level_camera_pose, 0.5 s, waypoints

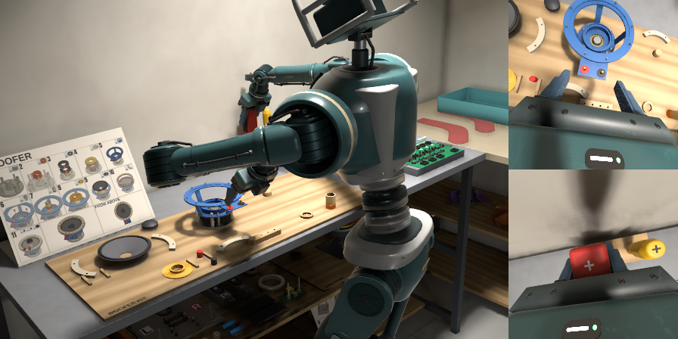R -58 606 2099, -32 86 38, 77 0 64, 44. L -69 640 1483, -40 76 51, 78 -1 63, 82. Base. Camera 776, -2 36 93, 100 6 0
R486652775468586538577500564044 L483660621460576551578499563082 B500500500

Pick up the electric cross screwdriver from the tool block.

R486652775468586539577500564032
